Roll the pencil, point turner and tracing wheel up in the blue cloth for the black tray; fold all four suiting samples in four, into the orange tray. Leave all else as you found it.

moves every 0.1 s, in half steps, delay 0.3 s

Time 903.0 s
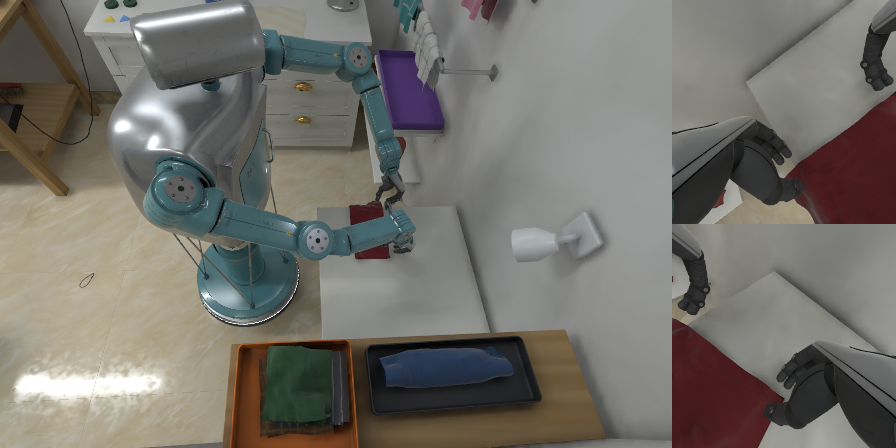C560 R568758378467594512594533506033t515523624i521570625m504570625e498685338 L565759426467593484406465494032t515477624i521429625m504429625e525662481

R501478502502500479500 L502476499499500478500
hold
R500498500
hold
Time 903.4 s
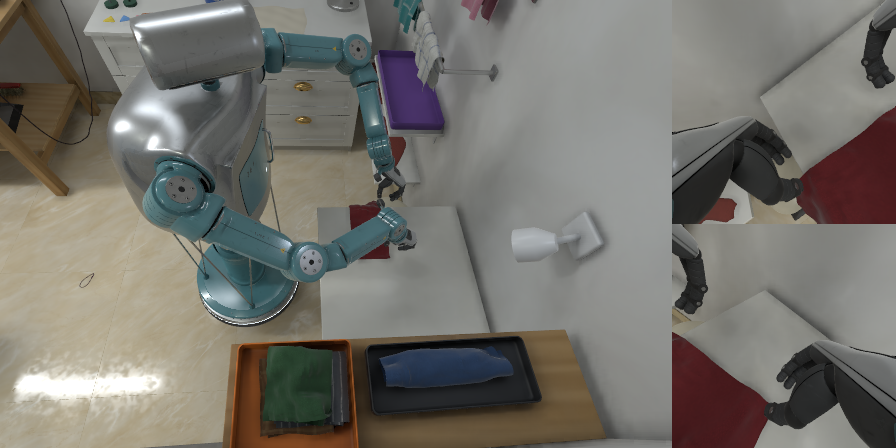C560 R568753377483598513598517506033t515523624i521570625m504570625e495688326 L565753425483597485402482494032t515477624i521429625m504429625e524659486

hold
L499500498
L499500494496494502500
L500498485491486504500
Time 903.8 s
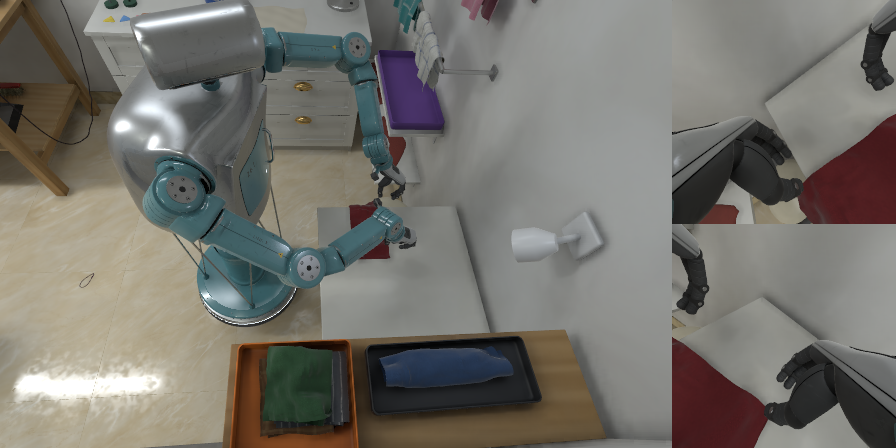C560 R568752377484598513599515506033t515523624i521570625m504570625e495688326 L566753426485598485401484494032t515477624i521429625m504429625e524660486

L499498478485478506500
L498496470481468511500
L497496464474458516500e495526498
L499492459469450518500e493534499
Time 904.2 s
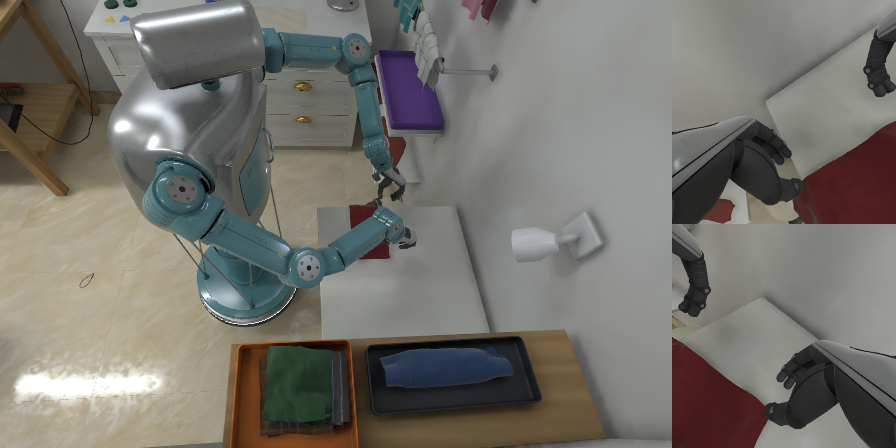C560 R568752377484598513599515506033t515523624i521570625m504570625e495688326 L566752423485596478403481486032t515477624i521429625m504429625e524661485

L499492459466442522500e490536498
L499490457463434525500e489538496
L500488461461426530500e488542497
L500488465460420537500e484546498
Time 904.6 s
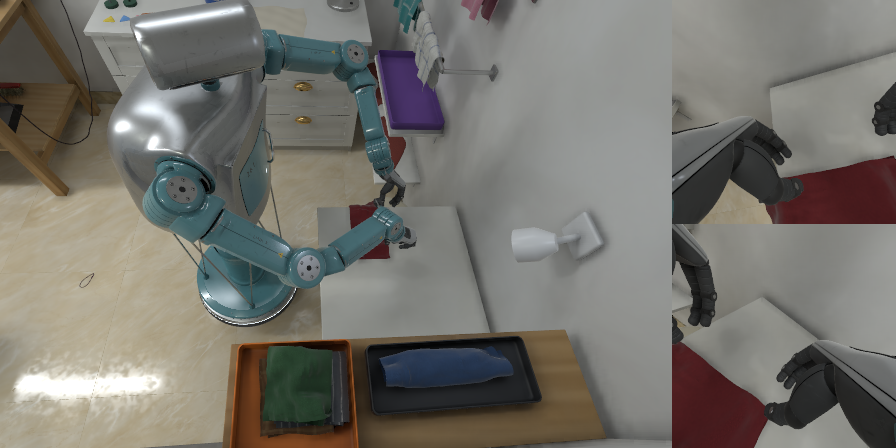C560 R568752377484598513599515506033t515523624i521570625m504570625e495688326 L565750413485587452417463459032t515477624i521429625m504429625e522667485

L502488471458414543500e479548498
L502490479458408549500e478550499
L500492491459404555500e474550501
L501496502459402562500e470550502
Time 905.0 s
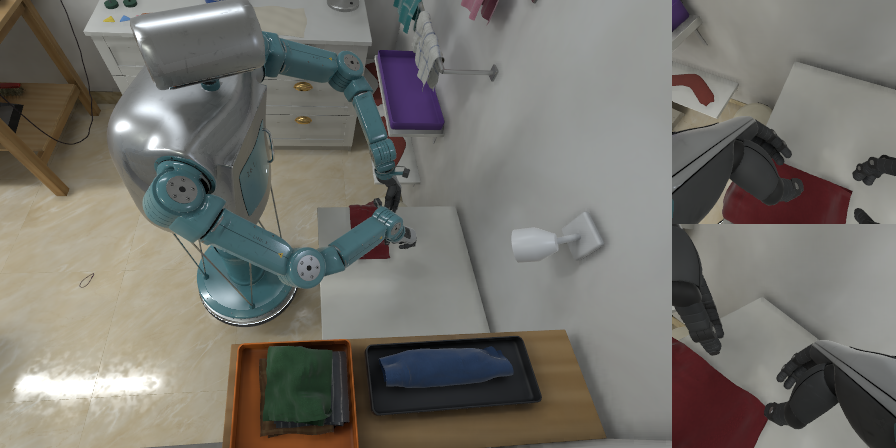C560 R568752377484598513599515506033t515523624i521570625m504570625e495688326 L566747405501566425462431438032t515477624i521429625m504429625e519676484

L499498512462400567500e467550504
L493502523465402574500e463552505
L490504531465404579500e459550507
L486506539466406583500e458546510
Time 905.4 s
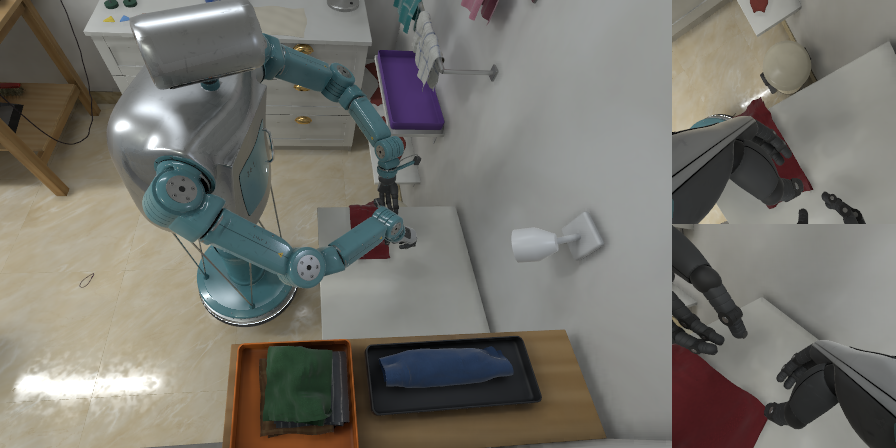C560 R568752377484598513599515506033t515523624i521570625m504570625e495688326 L567745404534550420537415462032t515477624i521429625m504429625e513687484

L482506547470410585500e455544511
L478506554471416587500e452542510
L476504554472422585500e450538511
L473504558471428583500e451534513
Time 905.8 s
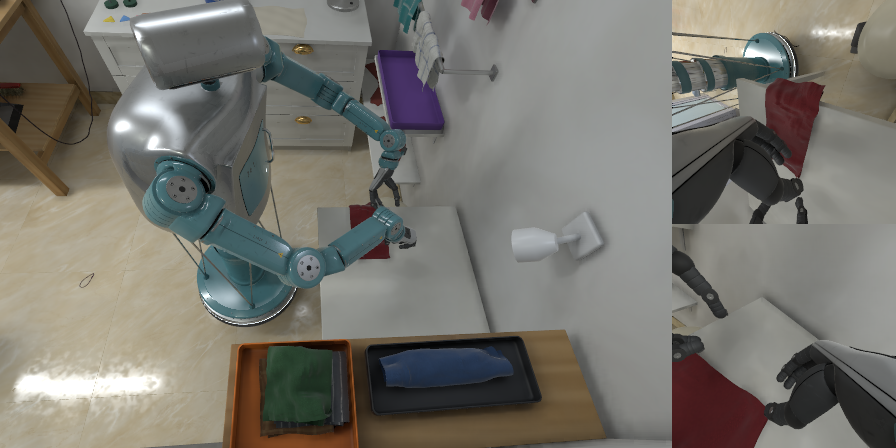C560 R568752377484598513599515506033t515523624i521570625m504570625e495688326 L565747413551560438585454525032t515477624i521429625m504429625e504697486

L472502560472436580500e453530512
L473500562473442577500e455526511
L472498560472450571500e457522510
L474496560474456564500e457518512
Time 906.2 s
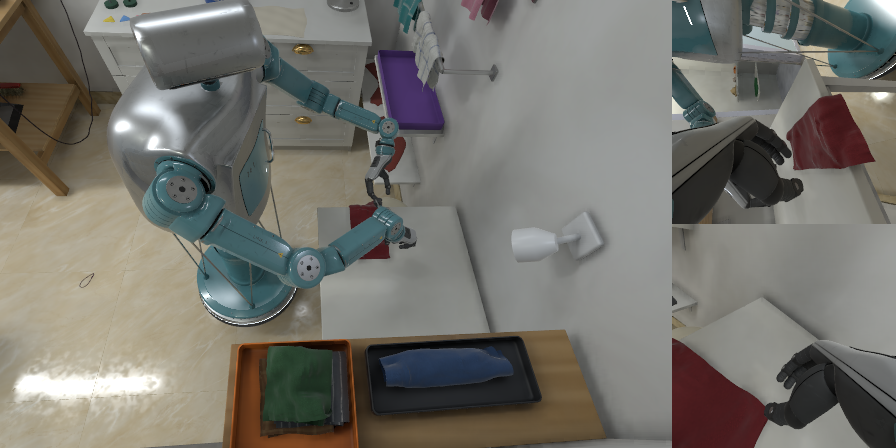C560 R568752377484598513599515506033t515523624i521570625m504570625e495688326 L558748426538576448568514572032t515477624i521429625m504429625e494704489

L477494556477462556500e461516511
L479494551478468549500e465514509
L481496546481474541500e470510507
L483496540484480533500e476508506
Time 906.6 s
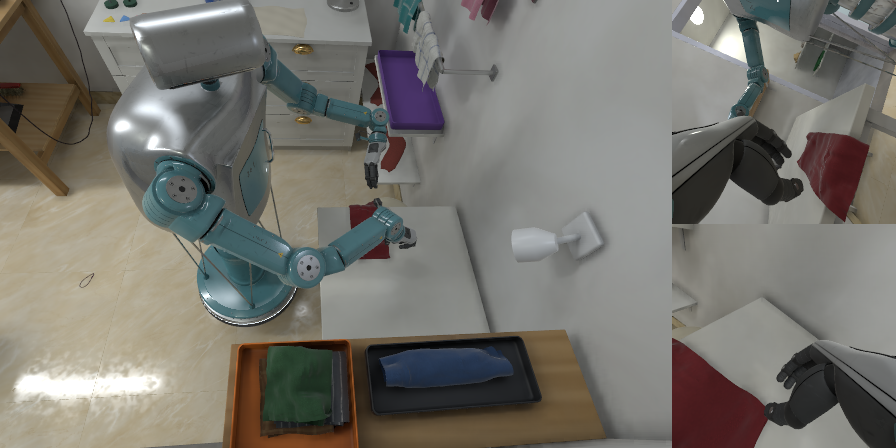C560 R568752377484598513599515506033t515523624i521570625m504570625e495688326 L552747438518580442525553581032t515477624i521429625m504429625e485708491

L487496530487484525500e483506505
L491498519492490517500e488504503
L496498511495496509500
hold
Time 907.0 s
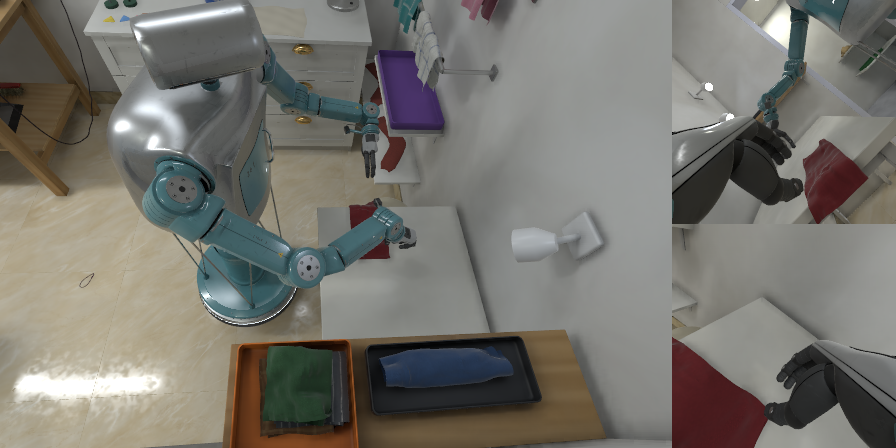C560 R568752377484598513599515506033t515523624i521570625m504570625e495688326 L548746446508575435497566575032t515477624i521429625m504429625e479710493

L500500500500500500500
hold
L500500500
hold
R500498500 L502504499e500500511
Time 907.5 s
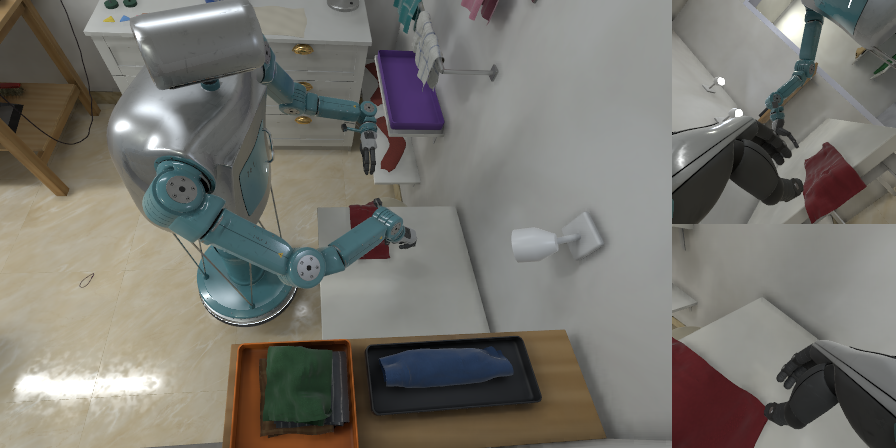C560 R568752377484598513599515506033t515523624i521570625m504570625e495688326 L547746448507574433493567574032t515477624i521429625m504429625e478710493

Re504508489 L500512500e500502520
Re505514487 L500522500e502508523
R500498500e506520484 L500528500e502514523
Re509524481 L500532500e503520523
Re511528480 L500536500501500502500e503524521
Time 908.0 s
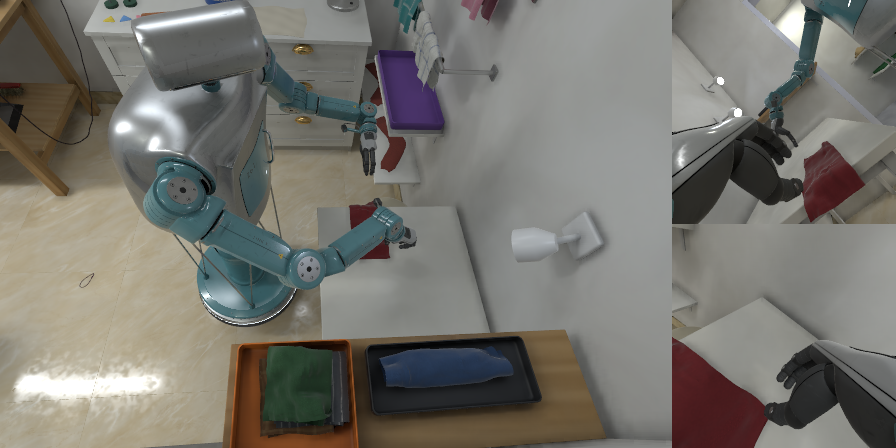C560 R568752378484598513599515506033t515523624i521570625m504570625e495690324 L547748448507574433493567574032t515477624i521429625m504429625e479711496

Re513530479 L500538500e503528521
Re513532479 L500540500e503530521
Re515532480 L500542500e503530521
Re514532483 L500540500e504530520
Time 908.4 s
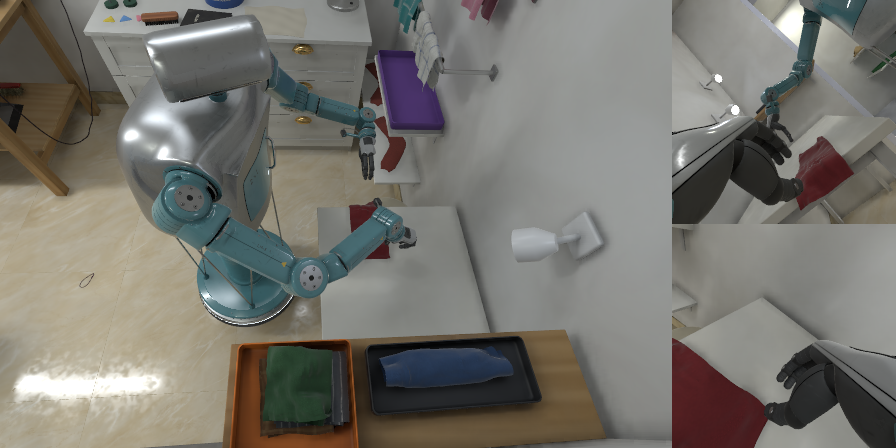C560 R568752378485598513599515506033t515523624i521570625m504570625e497696320 L547755447506575434492567574032t515477624i521429625m504429625e479716501

Re515530485 L501538502e504528518
R501500502e514528487 L500534500e505524517
R500502500e512524488 L500532500e505520517
Re511520491 L500526500e505514515
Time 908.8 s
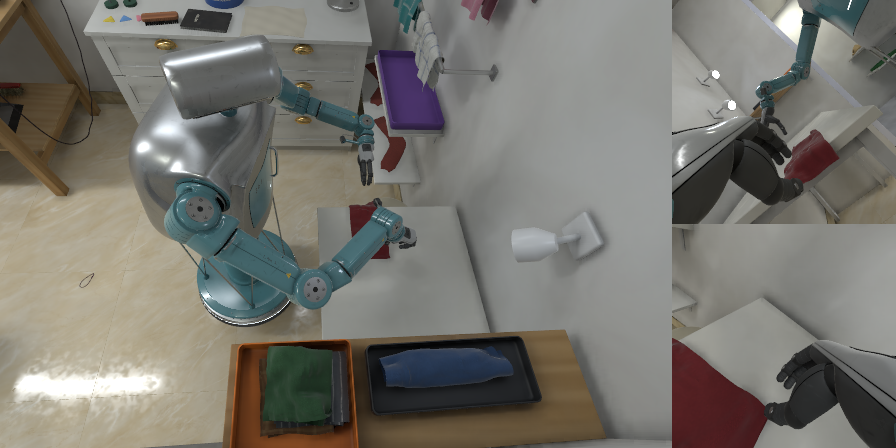C560 R568752377485598513599515506033t515523624i521570625m504570625e501703316 L547765448506575434492567574032t515477624i521429625m504429625e480722505

Re508516494 L500518500e506508513
L500512500499500498500e505500511
Le504496509
hold
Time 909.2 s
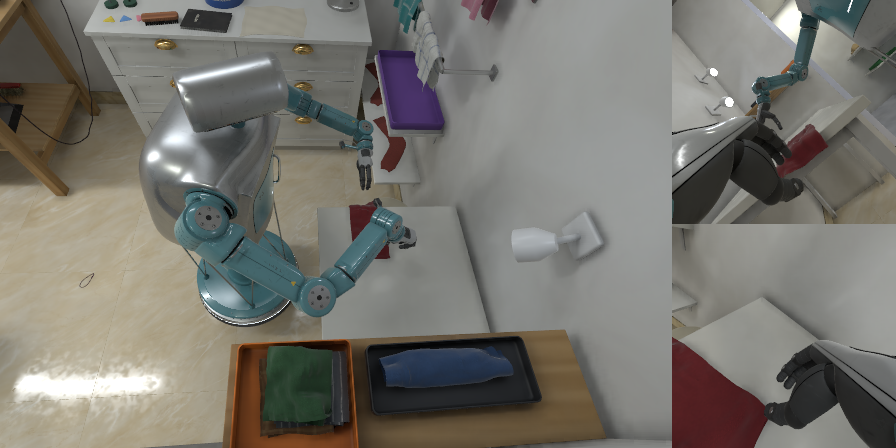C560 R568752377485598513599515506033t515523624i521570625m504570625e503707314 L547770448506575434492567574032t515477624i521429625m504429625e482725508

hold
L500500500
hold
Lt500503500i500498500m500498500
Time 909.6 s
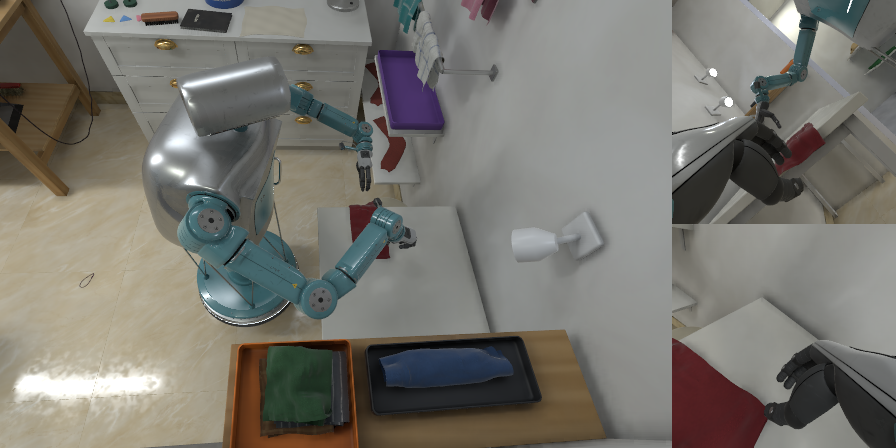C560 R568752377484598513599515506033t515523624i521570625m504570625e503708314 L547771448507574433493567574032t515477624i521429625m504429625e482725509

L500502496496500500500t500508500i500492500m500492500
L500502491493500499500t500514500i500487500m500487500
L499502487491500500500t500517500i500484500m500483500
L500502489491502500500t500517500i500484500m500483500
L500502489491502500500m500489500
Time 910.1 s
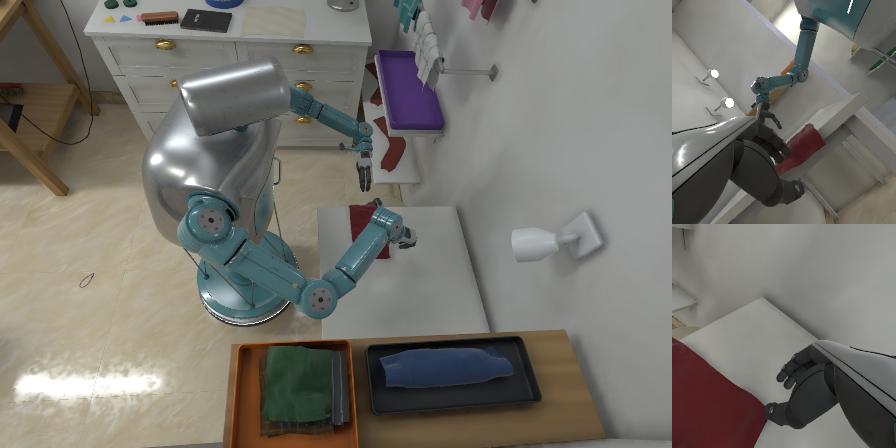C560 R568752377484598513599515506033t515523624i521570625m504570625e503708314 L547771447507572431493569572046t515484624i521422625m504422625e482726508

L501502487491500500500
L499502487491500500500
L499502487489502500500
L501502488489502500500
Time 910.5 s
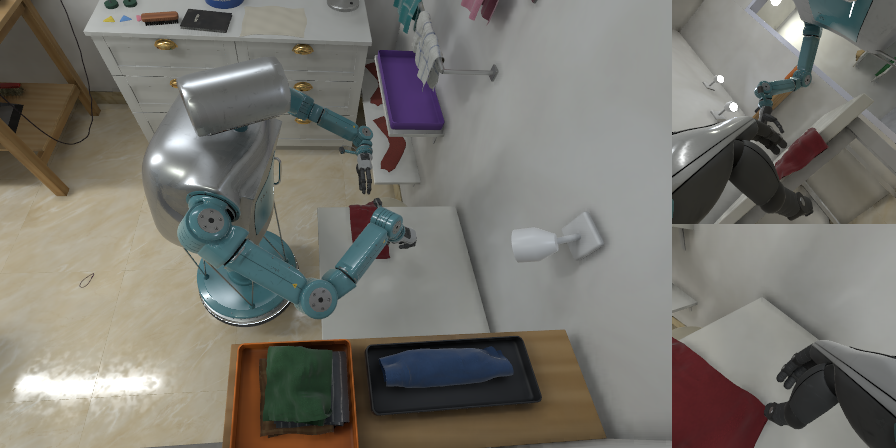C560 R568752377484598513599515506033t515523624i521570625m504570625e503708314 L547771443507567426494574567079t515500624i521406625m504406625e483728505

L501502488490500498500
L500502489491500500500
L499502487491502500500
L501502487491502500500
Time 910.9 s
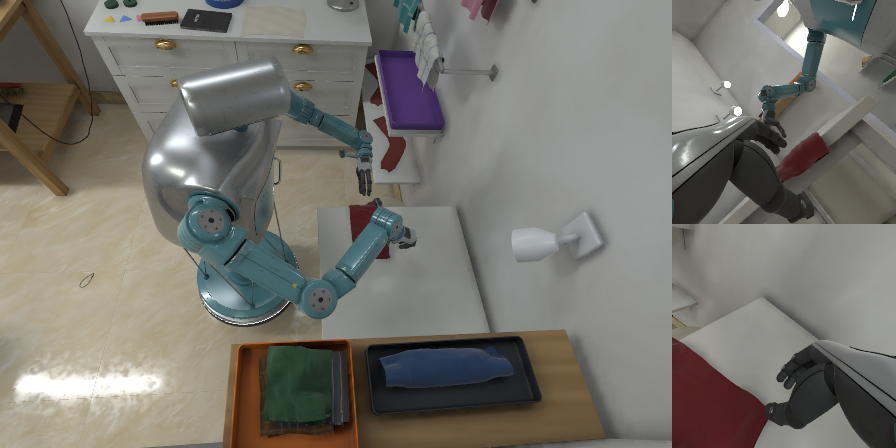C560 R568752377484598513599515506033t515523624i521570625m504570625e503708314 L548771441507562422495578562079t515501624i521406625m504406625e484731502

L501502488491500500500
L500502489491500500500
L500502489491500500500
L499502487490502498500
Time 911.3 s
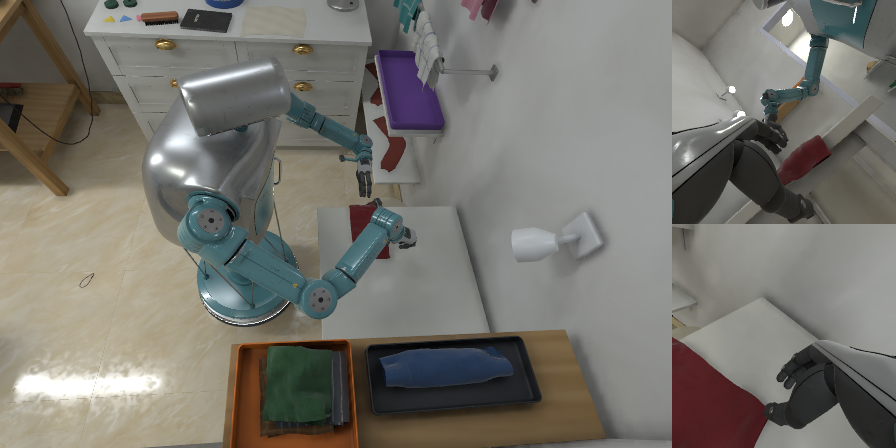C560 R568752377484598513599515506033t515523624i521570625m504570625e503708314 L547771438506557418495582556079t515501624i521406625m504406625e485732498

L501502487488502499500
L501502487484500498500
L500506485478500499500
L502506484473500499500
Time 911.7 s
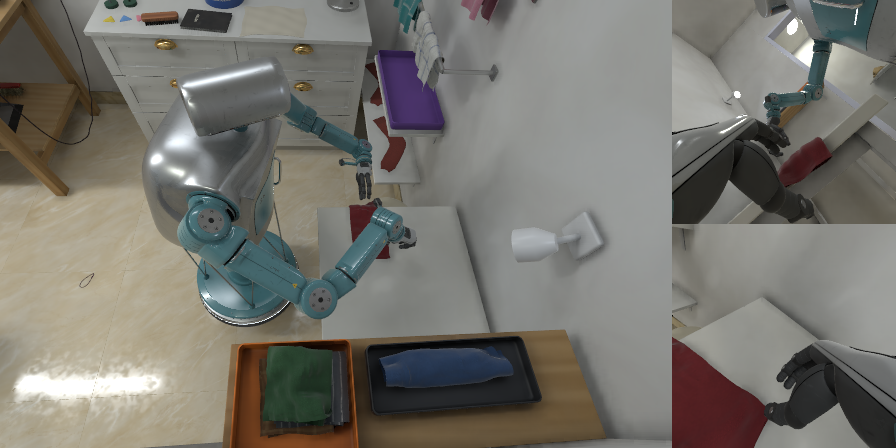C560 R568752377484598513599515506033t515523624i521570625m504570625e503708314 L547771436506550414497586550079t515501624i521406625m504406625e487734494

L504504483473500499500
L501504482480500500500
L501502478489500500500
L500500476496500500500
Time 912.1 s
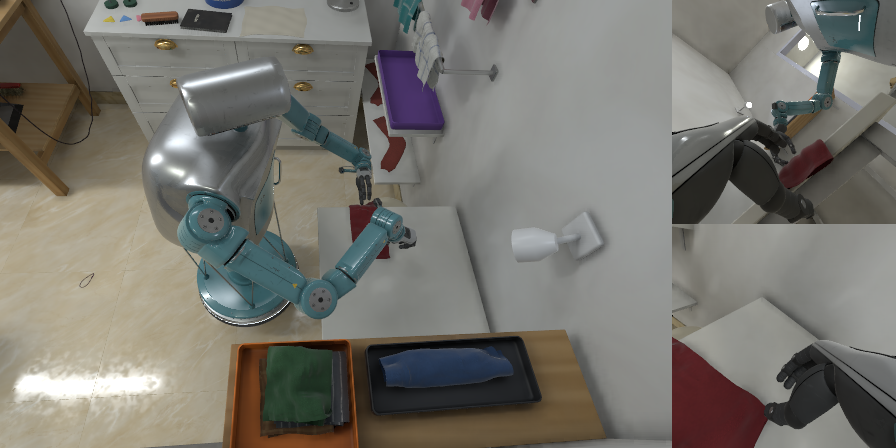C560 R568752377484598513599515506033t515523624i521570625m504570625e503708314 L548772432507534406497594534079t515501624i521406625m504406625e493737485

L501500478496500500500
L501500478496500500500
L501500478496500500500
L502496486
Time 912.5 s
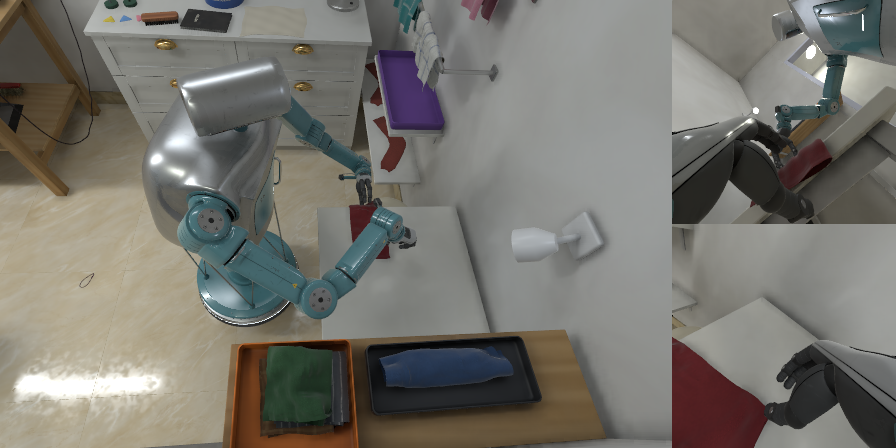C560 R568752377484598513599515506033t515523624i521570625m504570625e503708314 L548772427507527404497596527079t515501624i521406625m504406625e495737480

L502490495
L500486500
L498486501
L498486501
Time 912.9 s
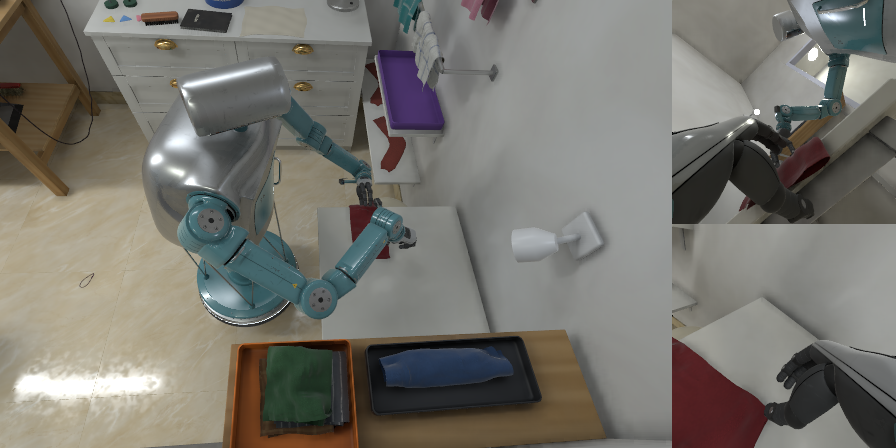C560 R568752377484598513599515506033t515523624i521570625m504570625e503708314 L548771424507526404498597526079t515501624i521406625m504406625e495738478

L501488502502500499500
L501490502
L500490500502500499500
L500486500504500500500
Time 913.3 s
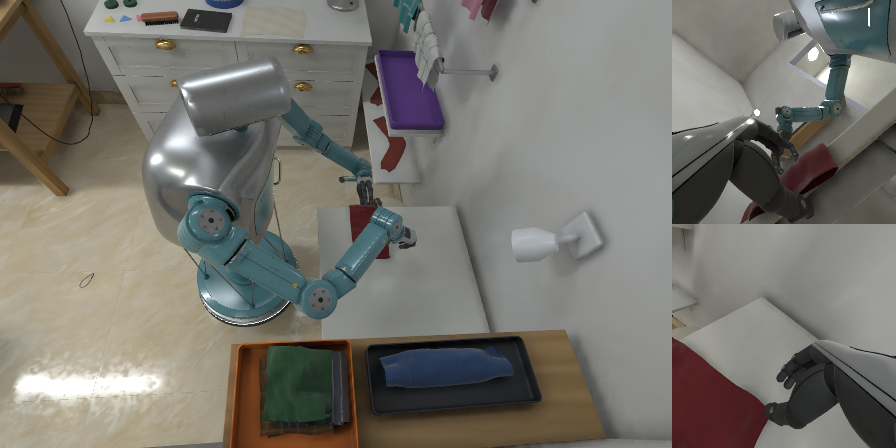C560 R568752377484598513599515506033t515523624i521570625m504570625e503708314 L548768425507527404498596526079t515501624i521406625m504406625e492738481

L500484500507500501500
L500484500507500501500
L501484497506500499500
L501484497509500500500
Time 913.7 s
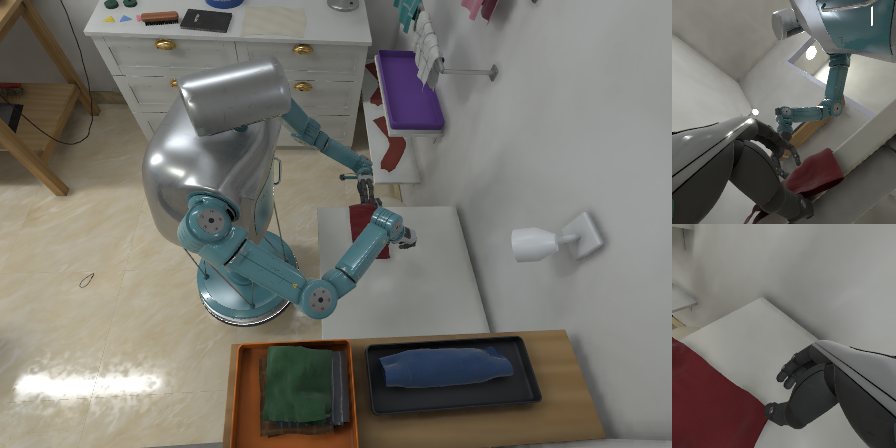C560 R568752377484598513599515506033t515523624i521570625m504570625e503708314 L548765425506530405498595530079t515501624i521406625m504406625e489738485

L500482496509500500500
L498482496512500501500
L498484495512500501500
hold
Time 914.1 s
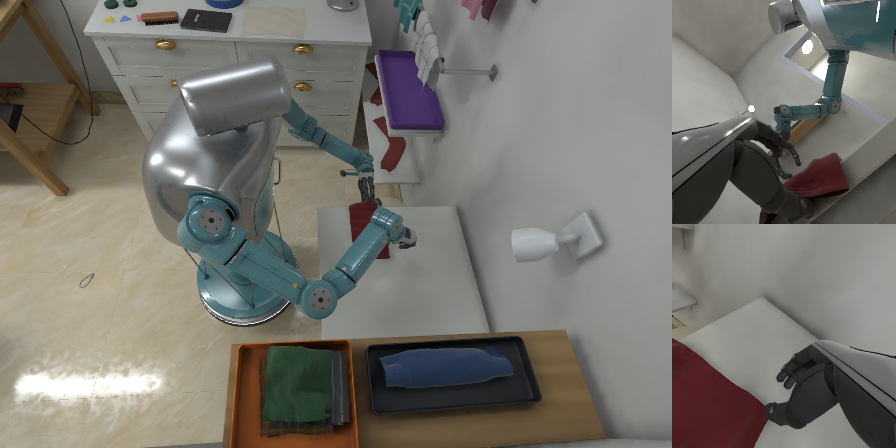C560 R568752377484598513599515506033t515523624i521570625m504570625e503708314 L548762424506536407497593535079t515501624i521406625m504406625e487737489

hold
hold
hold
L501500502502500499500t500494500i500504500m500504500
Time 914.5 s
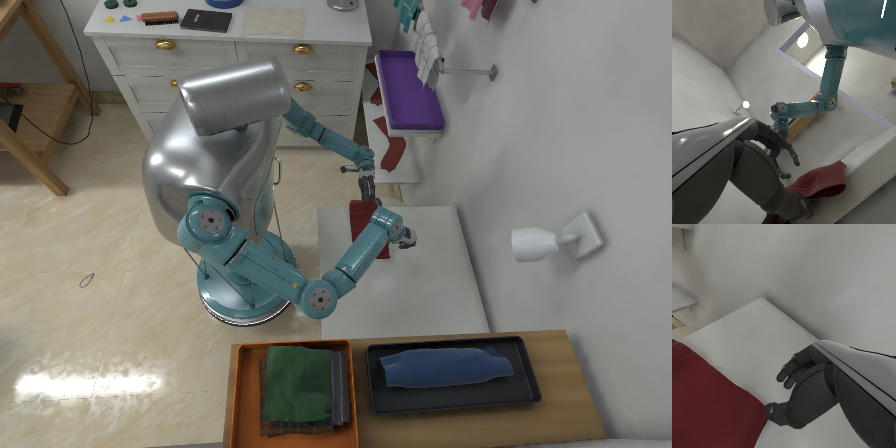C560 R568752377484598513599515506033t515523624i521570625m504570625e503708314 L548760423506540409497591540080t515501624i521406625m504406625e485736492

L501502502i500505500m500505500
L501504502504500500500t500494500m500505500
L501506502t500494500i500505500m500505500
L501506502503500501500t500494500i500505500m500505500
L498504501503500501500t500495500i500505500m500505500
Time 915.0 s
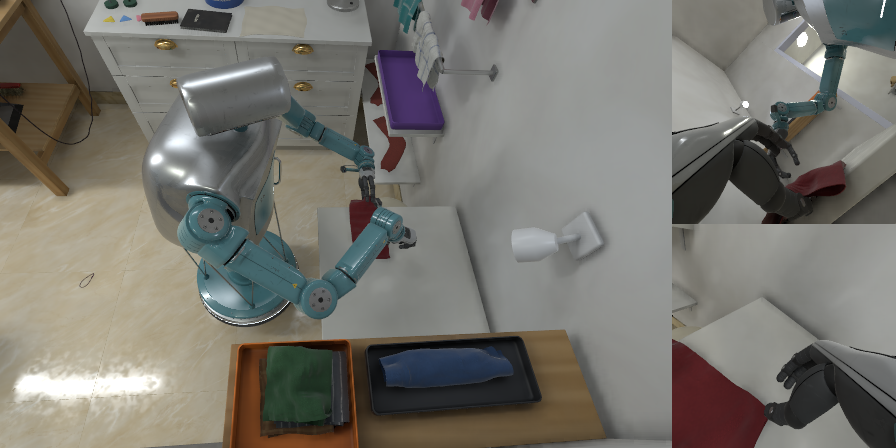C560 R568752377484598513599515506033t515523624i521570625m504570625e503708314 L548760424506541409497591541071t515496624i521410625m504410625e485736492

L499504503504500500500t500495500i500505500m500505500
L499504503t500495500i500505500m500505500
L501504502502500499500i500505500m500505500
L501504502502500499500t500496500i500505500m500505500
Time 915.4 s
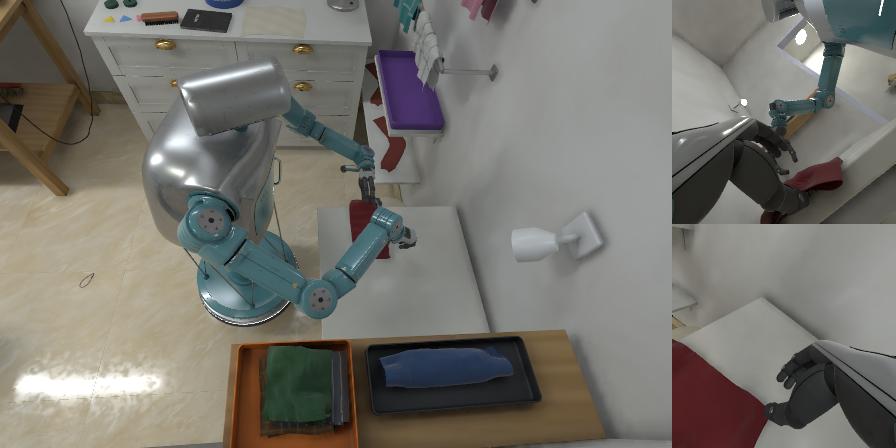C560 R568752377484598513599515506033t515523624i521570625m504570625e503708314 L548761424506544411496590544058t515489624i521416625m504416625e485736493

L501504502504500500500t500496500i500505500m500505500
L501504502t500496500i500505500m500505500
L501504502504500500500t500496500i500505500m500505500
L499506503t500497500i500505500m500505500
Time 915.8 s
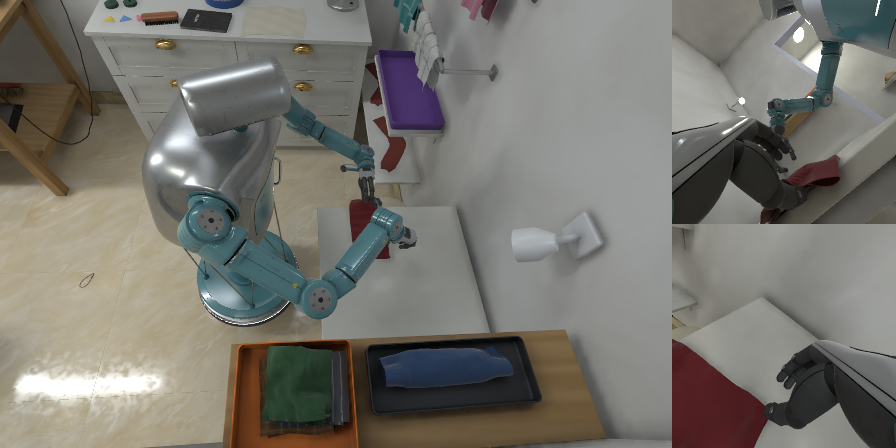C560 R568752377484598513599515506033t515523624i521570625m504570625e503708314 L548762425506545411497589545048t515485624i521422625m504422626e486735494

L499506503503500501500t500496500i500505500m500505500
L498506501503500501500i500505500m500505500
L501504502504500500500t500496500i500505500m500505500
L501504502t500496500i500505500m500505500
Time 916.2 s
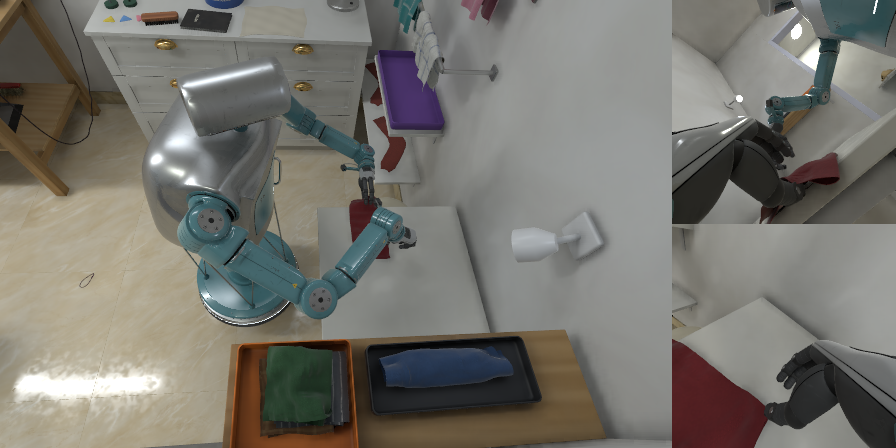C560 R568752377484598513599515506033t515523624i521570625m504570625e503708314 L548764425506548412496588548037t515480624i521429625m504429625e485735494

L501504502503500501500t500496500i500505500m500505500
L498504501503500501500t500496500i500506500m500505500
L499504503504500498500t500496500i500506500m500506500
L501504502504500498500t500496500i500506500m500506500
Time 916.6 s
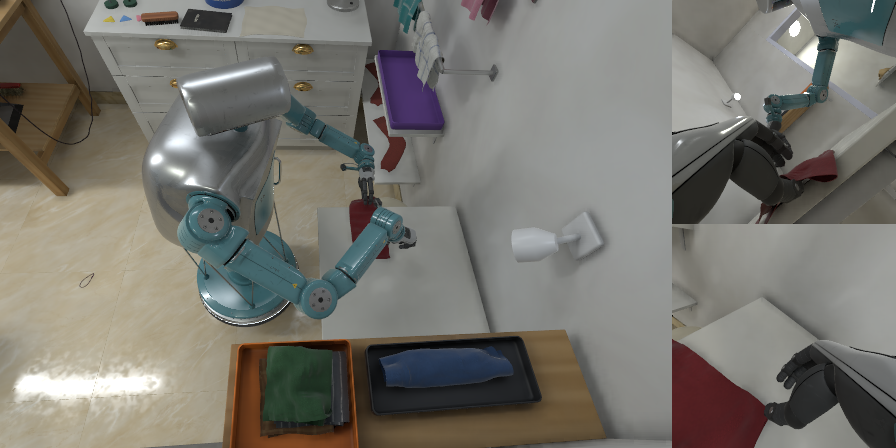C560 R568752377484598513599515506033t515523624i521570625m504570625e503708314 L548765425506550414496587550028t515477624i521434626m504434626e486735495

L501504502503500501500t500496500i500506500m500506500
L501504502503500501500t500496500i500506500m500506500
L499506503504500500500t500495500i500506500m500506500
Lt500495500i500506499m500506499
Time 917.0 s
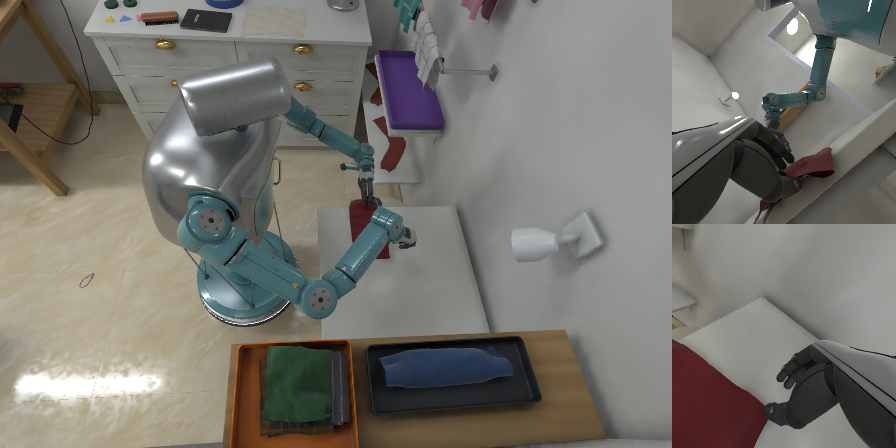C560 R568752377484598513599515506033t515523624i521570625m504570625e503708314 L548765426506552415496585552016t515472624i521441626m504441626e486734495

L501504502503500501500t500495500i500507499m500506499
L501504502503500501500t500495500i500506499m500505500
L501504502504500500500t500495500m500505500
L499504503t500495500
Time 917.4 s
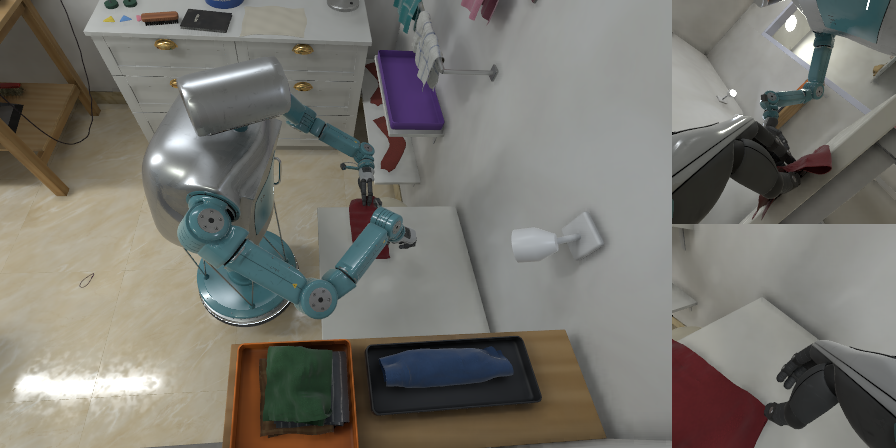C560 R568752377484598513599515506033t515523624i521570625m504570625e503708314 L548766426506554416496584554004t515467624i521448625m504448625e486734496

Lt500494500
L500502500t500492499
Lt500494498i499503499m500502499
Lt501487496i499508497m500504498
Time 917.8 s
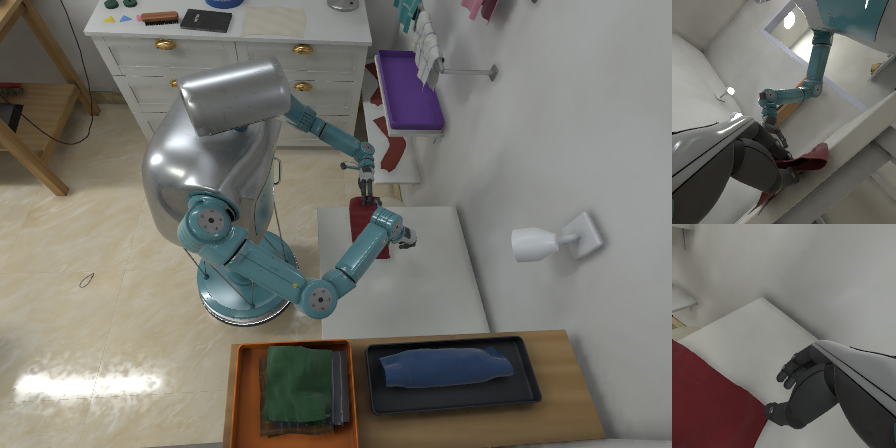C560 R568752377484598513599515506033t515523624i521570625m504570625e503708314 L548767427505556417496583556000t515464625i522451625m504453626e486734496

Lt502481493i498513495m500506497
Lt502479492i498514494m501507496
Lt502479492
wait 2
L500490500507500501500
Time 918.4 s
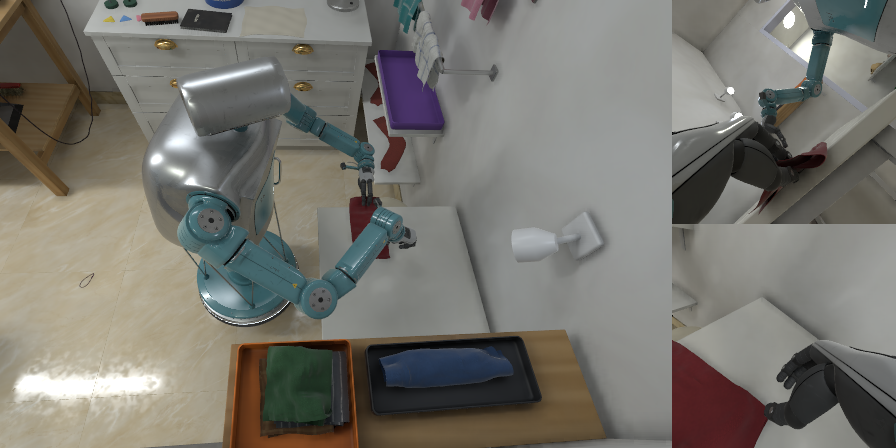C560 R568752377484598513599515506033t515523624i521570625m504570625e503708314 L548768427505556417496583556000t515463625i522451625m505453625e486734496

L500482496513500501500
L500478496518500501500
L500476496518500501500
L500476496516500502500
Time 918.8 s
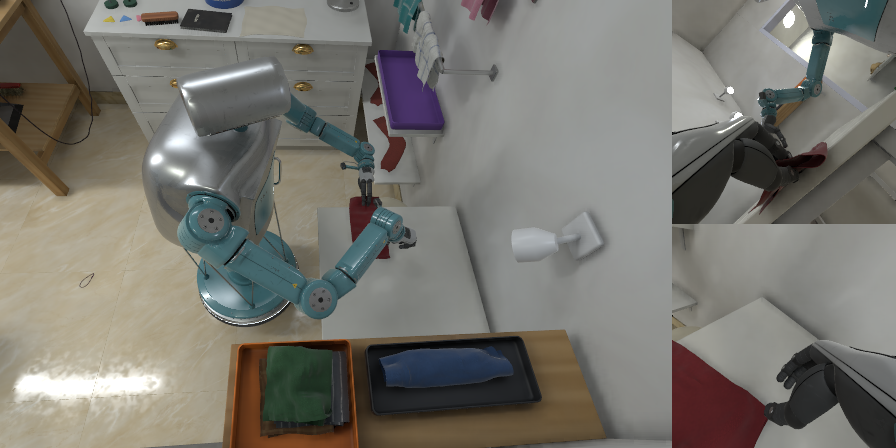C560 R568752377484598513599515506033t515523624i521570625m504570625e503708314 L548766427505558419495581558000t515463625i522451625m505453625e485732498

L499476494515500500500
L499476494515500500500
L499476494516500502500
L500470491516500502500e513476519
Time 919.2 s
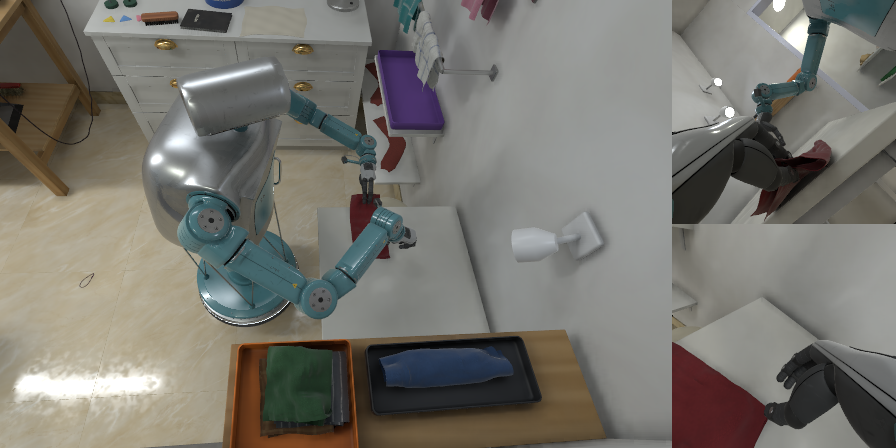C560 R568752377484598513599515506033t515523624i521570625m504570625e503708314 L548762426505568427495573568000t515463625i522451625m505453626e486728504

L501462488518502501500e517474519
L501460487518502501500
L502460486520502500500
L502460486518502501500
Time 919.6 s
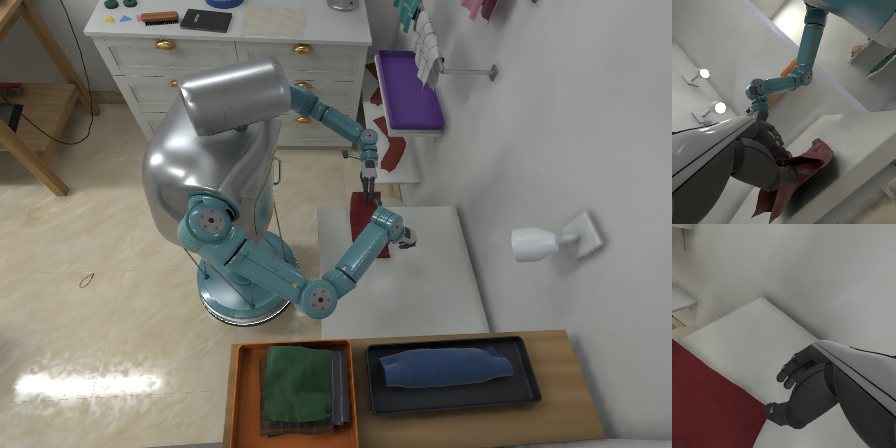C560 R568752377484598513599515506033t515523624i521570625m504570625e503708314 L548756424504577436495564576000t515463625i522451625m505453626e488722509

R500500500 L501460487518502501500
L501460487518502501500
L501460487520502500500
L500462485518502501500
